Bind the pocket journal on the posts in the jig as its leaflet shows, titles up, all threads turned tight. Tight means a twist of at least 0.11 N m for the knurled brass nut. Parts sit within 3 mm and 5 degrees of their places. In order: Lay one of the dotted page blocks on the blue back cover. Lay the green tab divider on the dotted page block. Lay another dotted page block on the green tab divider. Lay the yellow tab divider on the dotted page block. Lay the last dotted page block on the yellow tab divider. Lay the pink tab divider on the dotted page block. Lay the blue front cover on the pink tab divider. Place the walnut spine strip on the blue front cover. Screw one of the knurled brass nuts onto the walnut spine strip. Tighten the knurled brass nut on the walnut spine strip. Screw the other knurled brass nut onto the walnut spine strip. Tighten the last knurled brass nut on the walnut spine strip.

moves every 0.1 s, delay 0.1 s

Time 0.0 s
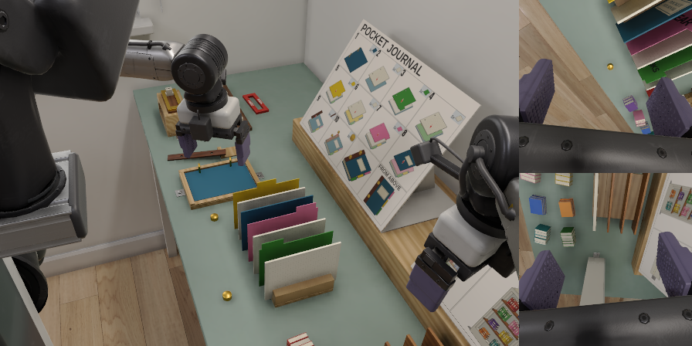C539 R554608339494599512582498557094e543583256 L480630427508600504594494468094e396590440

hold
R500498500 L500498500
R500494500e500494500 L500494500e500494500
R500488500e500488500 L500489500e500488500
R500483500e500482500 L500483500e500482500
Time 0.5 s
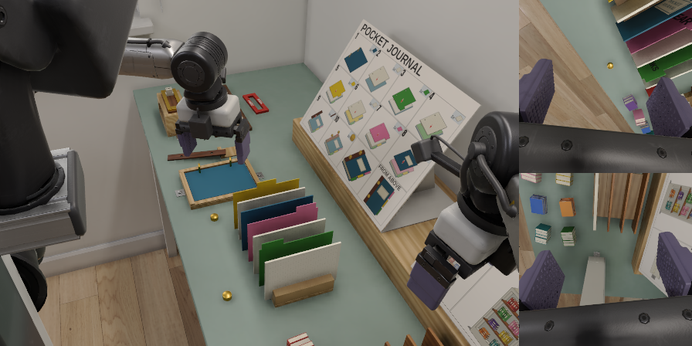C539 R554606339494599512582498557094e543581256 L480628427508600504594494468094e396587440

R500479500e500480500 L500479500e500480500
R500474500e499476501 L500473500e500477500
R500474500e499476501 L500474500e501478500
R500478500e500479500 L500478501e500479500
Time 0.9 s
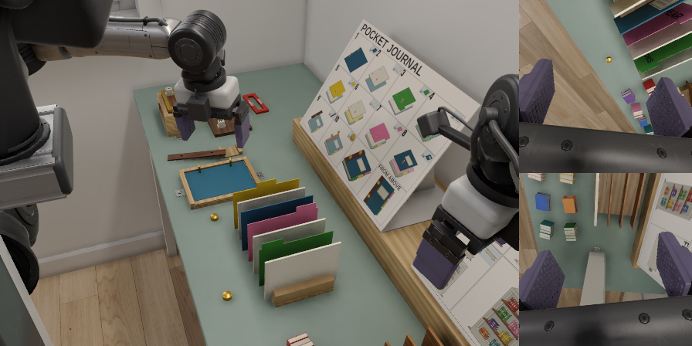C539 R554596339494599512582498557094e543571256 L480618427508600505594493468094e396578440

R500480500e500480500 L500481500e500480500
R500481500e500481500 L500481500e500480500
R500481500e500481500 L500481500e500481500
R500482500e500481500 L500481500e500481500
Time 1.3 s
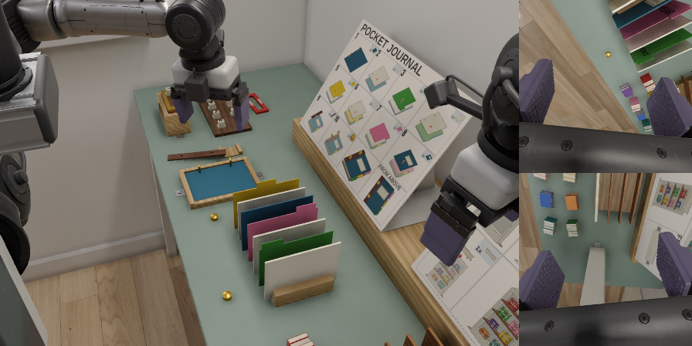C539 R554588339494599512582498557094e543563256 L480610427508600504594493468094e396570440

R500481500e500481500 L500481500e500481500
R500481500e500481500 L500481500e500481500
R500481500e500481500 L500481500e500481500
R500481500e500481500 L500481500e500482500
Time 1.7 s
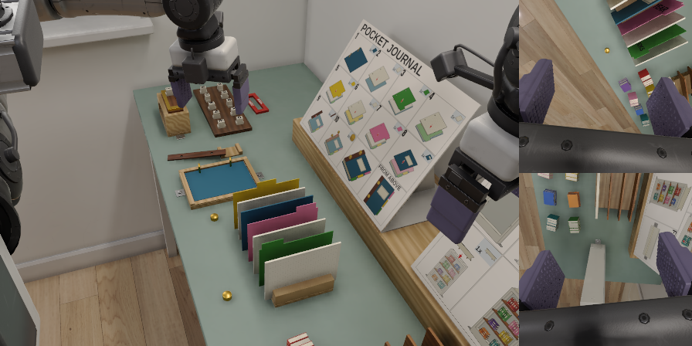C539 R554580339494599512582498557094e543555256 L480602427508600504594493468094e396562440

R500481500e500481500 L500481500e500482500
R500481500e500481500 L500482500e500481500
R500482500e500482500 L500482500e500481500
R500482500e500482500 L500481500e500482500
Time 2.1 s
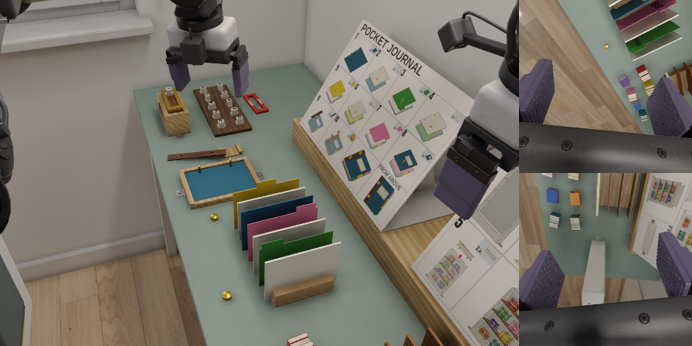C539 R554572339494599512582498557094e543548256 L480595427508600504594493468094e396555440

R500483500e500482500 L500482500e500482500
R500483500e500482500 L500483500e500482500
R500482500e500483500 L500483500e500482500
R500482500e500483500 L500483500e500483500
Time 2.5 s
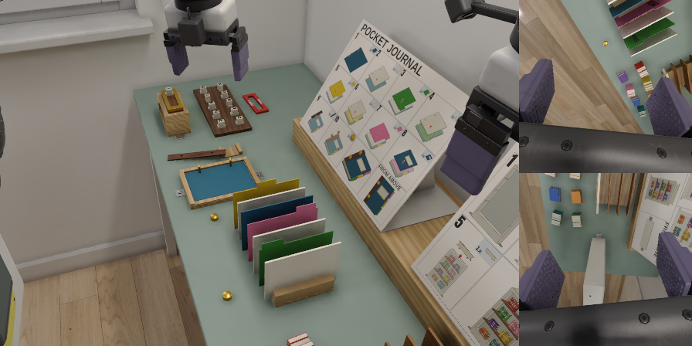C539 R554565339494599512582498557094e543541256 L480587427508600504594493468094e396548440

R500483500e500483500 L500483500e500483500
R500485500e501484500 L500484500e500484501
R500488500e501485499 L500488500e500483501
R500493500 L501494500e500490501
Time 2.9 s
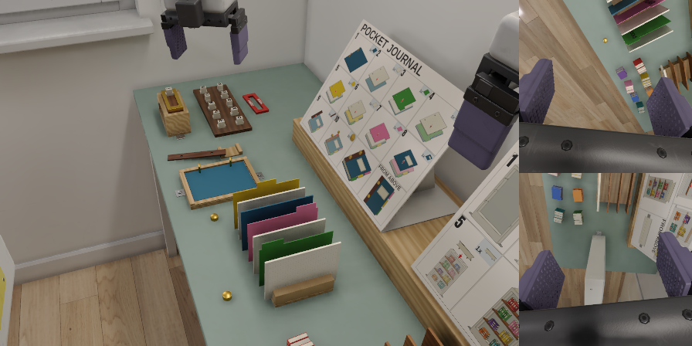C539 R554559339494599512582498557094e543534256 L480581427508600504594493468094e396541440

L500498500
R500500500
hold
hold
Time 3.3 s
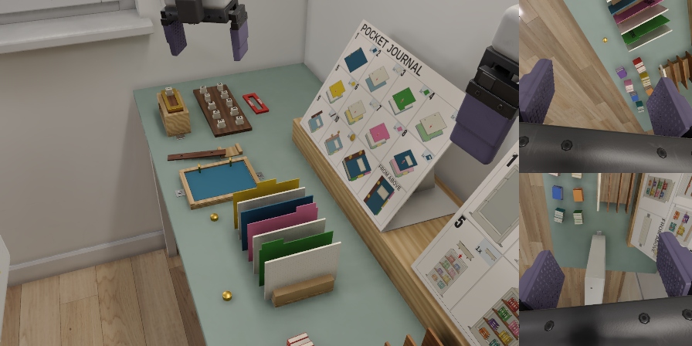C539 R554558339494599512582498557094e543533256 L480581427508600504594494468094e396540440

L500507500502502499496
L501517501504505497489
L501529501506509495500
L501537502508511493480
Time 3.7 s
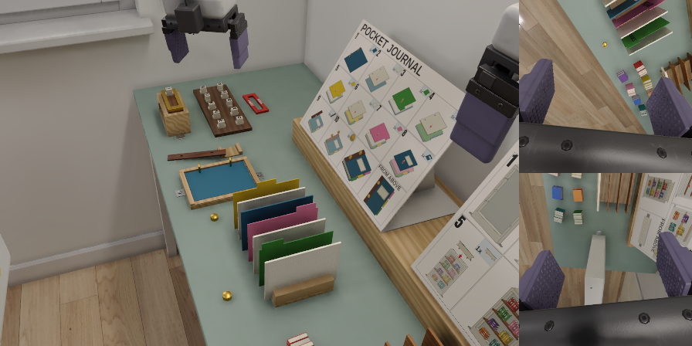C539 R554558339494599512582498557094e543533256 L481587427512599509592492461085e395538439

L501542502509513492500
L501544502510513491489
L501545502510514491500
L501544501510514491491
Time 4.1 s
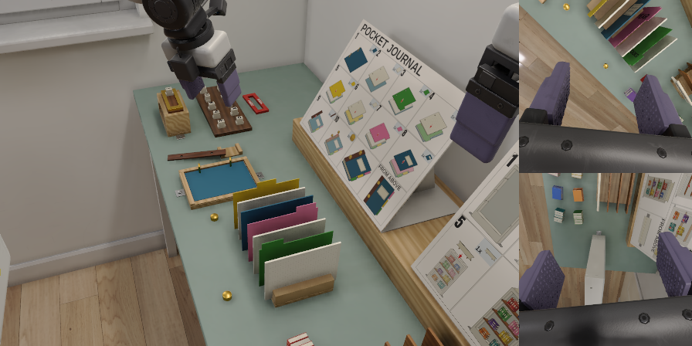C539 R554558339494599512582498557094e543533256 L481603428525595517583488446065e393536439

L501544501510514492500
L501545501510513492491
L501545502510513491500
L501545501510514491491
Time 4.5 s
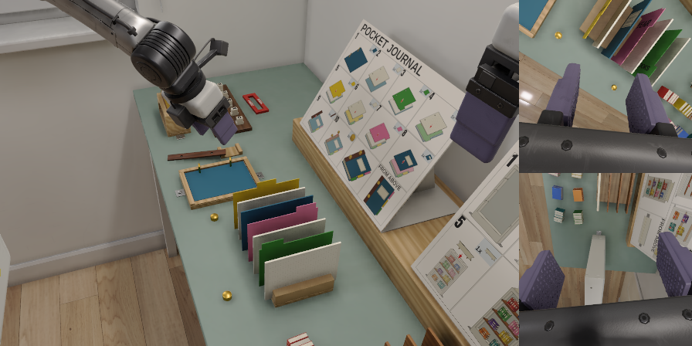C539 R554558339494599512582498557094e543533256 L481624429541588524568488427048e395543440

L501544502510514491500
L502544501510514492491
L502544501510514492500
L502544501510513491492
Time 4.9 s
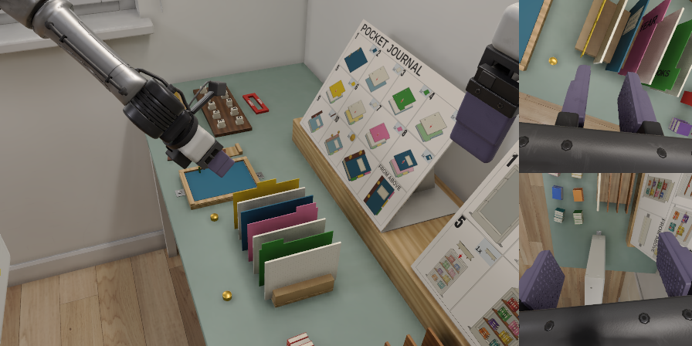C539 R554558339494599512582498557094e543533256 L482642429556579526550492414030e396555441

L501542501510513491500
L501538501510512492497
L500529500507509494500
L500519500505506496500
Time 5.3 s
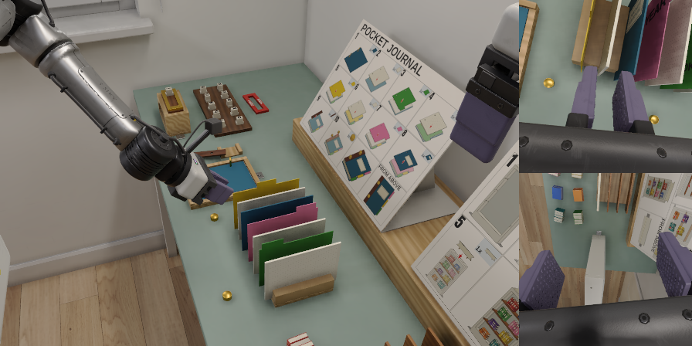C539 R554558339494599512582498557094e543533256 L482658429568569525535498406020e397568440

L500509501
hold
hold
hold
hold
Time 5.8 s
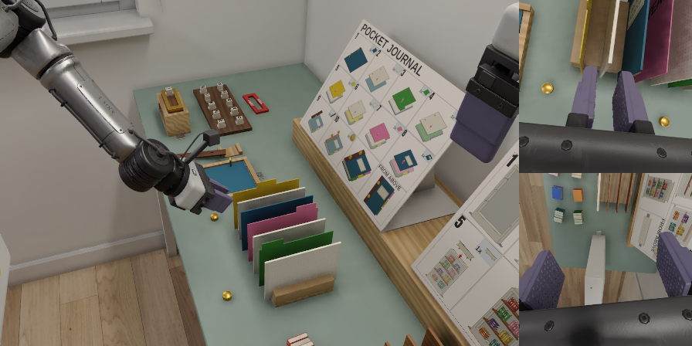C539 R554558339494599512582498557094e543533256 L482660430570567525533500406020e397571440

hold
L501500500500501500500
hold
L500500500
hold
L501500500
L510502502
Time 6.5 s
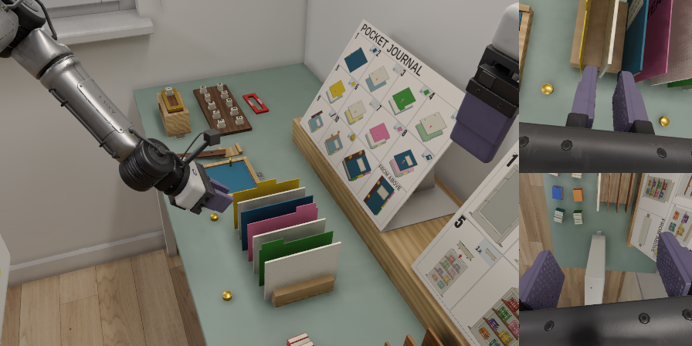C539 R554558339494599512582498557094e543533256 L482660430570567524532500405020e397571440

L519505504
L525512505
L525518507
L521519507
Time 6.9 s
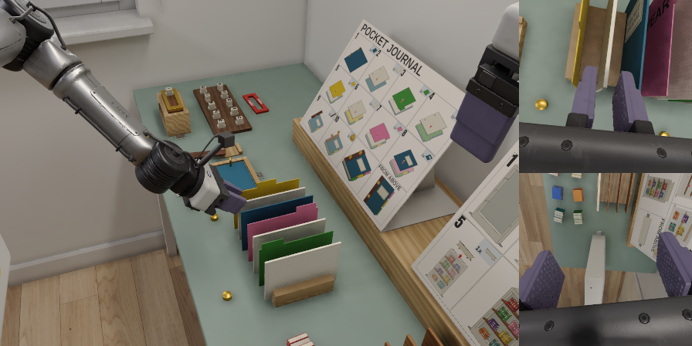C539 R554558339494599512582498557094e543533256 L491665432570567524532500405020e400579438

L516516506
L509509503
hold
hold
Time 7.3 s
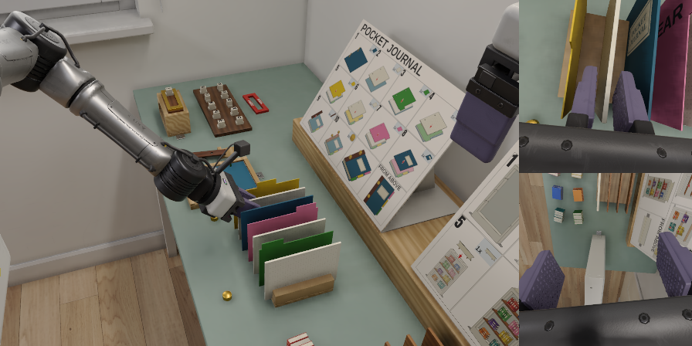C539 R554558339494599512582498557094e543533256 L496669433570567524532500405020e403585437

L500500500500500500480
L500500500
hold
hold
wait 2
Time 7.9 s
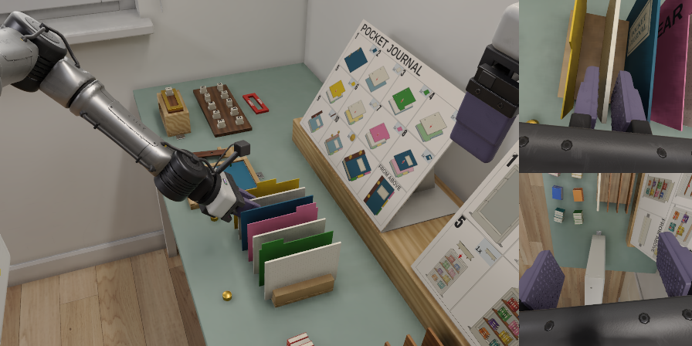C539 R554558339494599512582498557094e543533256 L496669433570567524532500405007e403585437

hold
hold
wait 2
L500491500
L500481500
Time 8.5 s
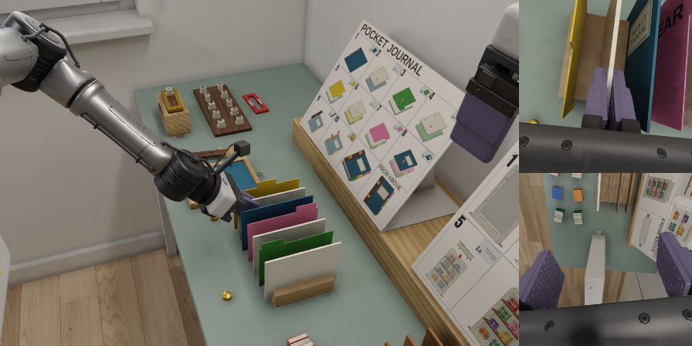C539 R554558339494599512582498557094e543533256 L496669433570567524532500405003e403585437

L500468500
L500460500
L501455500
L500458501
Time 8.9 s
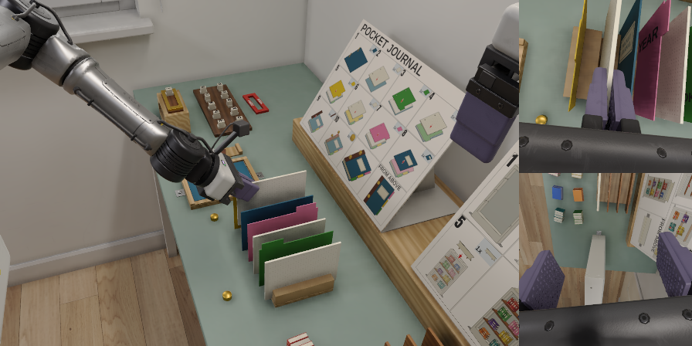C539 R554558339494599512582498557094e543533256 L496653433570567524532500405003e401572440

L501467500
L500477500
L501488500
hold
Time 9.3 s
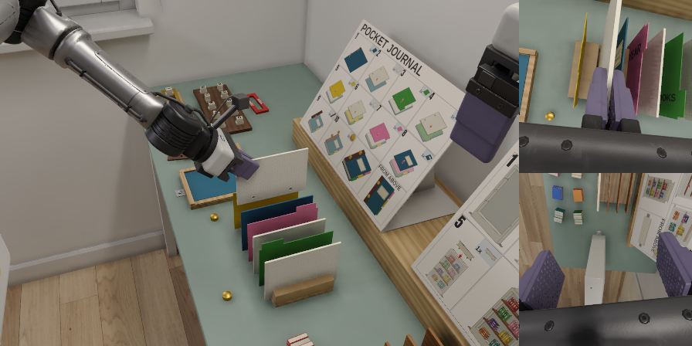C539 R554558339494599512582498557094e543533256 L496642433570567524532500405003e399564441

hold
hold
L500490500
L499480500501500500500
L495473504505500502500
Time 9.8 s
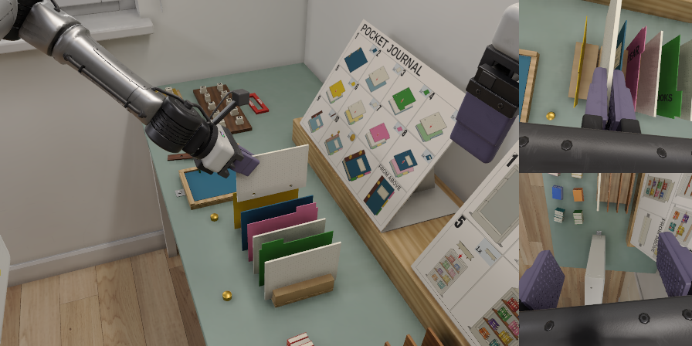C539 R554558339494599512582498557094e543533256 L496639433570567524532500405003e398562441

L491475507510500503500
L488484510515500505500
L486496511518500506500
L485502511519500506500
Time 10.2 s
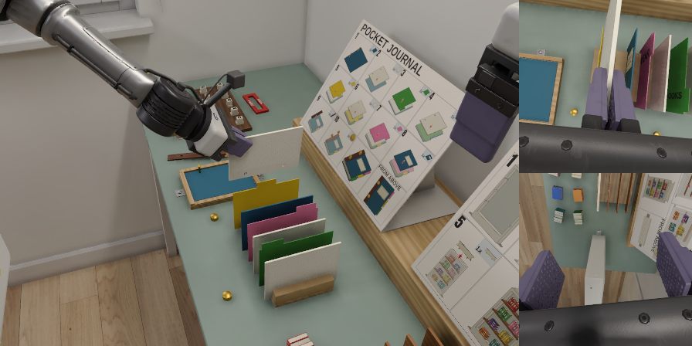C539 R554558339494599512582498557094e543533256 L491632437566566537531520407003e397556441

L485503512519500506500
L485502512519500507500
L485503511519500507500
L485502511519500506500
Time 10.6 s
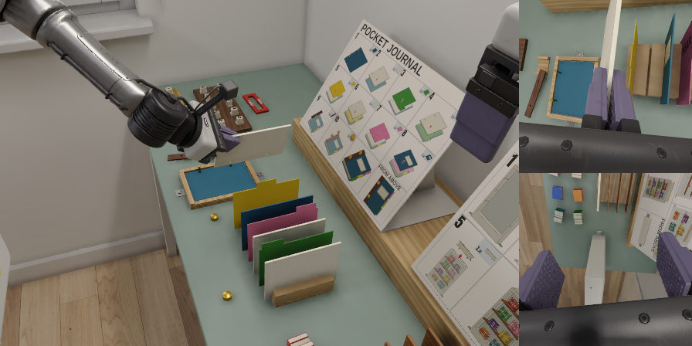C539 R554558339494599512582498557094e543533256 L485633442560559553528547416003e396557441

L485503512519500506500
L485507513519500506500
L485513515519500507500
L486521518519500507500
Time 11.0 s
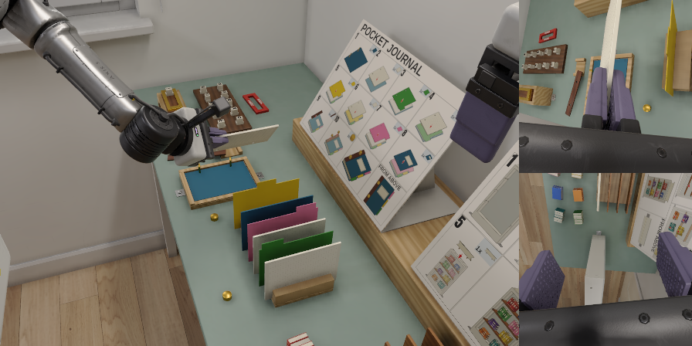C539 R554558339494599512582498557094e543533256 L479636447556548568523570432003e397560441

L486528521519499506500
L487536524519499506500
L487542525519500506500
L487545526519500507500
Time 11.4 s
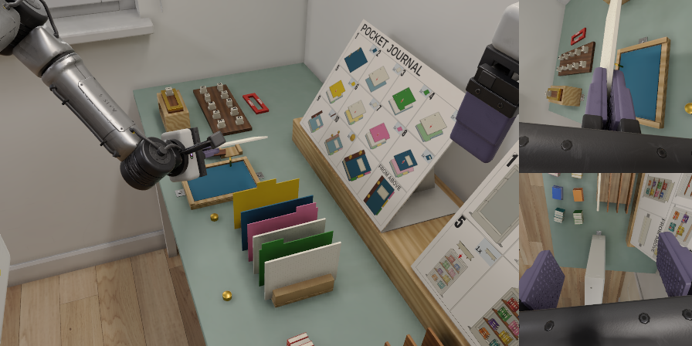C539 R554558339494599512582498557094e543533256 L473650457552532579516587454003e398574439

L488545526519500507500
L489544525517500506500
L490542523515500505500e512540487
L492534517509500503500
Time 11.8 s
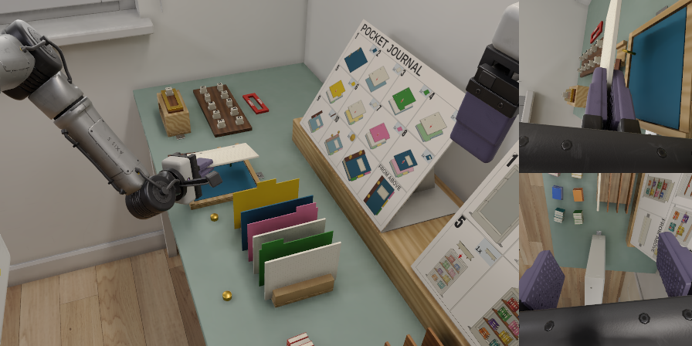C539 R554558339494599512582498557094e543533256 L469668467550516585508597477003e402592434

L496524510504499501500
L498513505
hold
hold
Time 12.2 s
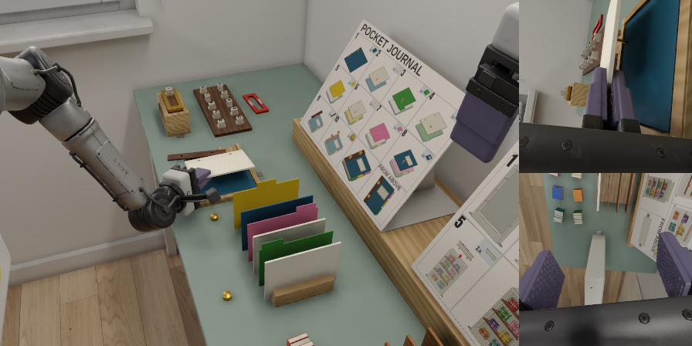C539 R554558339494599512582498557094e543533256 L468674469549514586507598481003e404597432

hold
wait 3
L500501500
L500503501
L500504500
